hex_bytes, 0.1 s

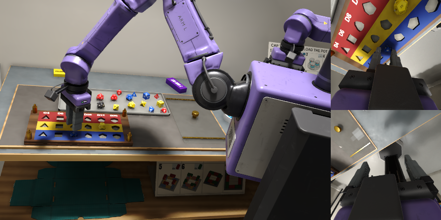R 448 405 962, 0 100 0, 99 0 -15, 94. L -178 602 855, 0 100 1, 68 1 -73, 27. Base. Camera 1519, 10 50 86, 98 -19 0

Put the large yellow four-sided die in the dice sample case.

8008008008008008000008877267F982F7FA79FC43800800800
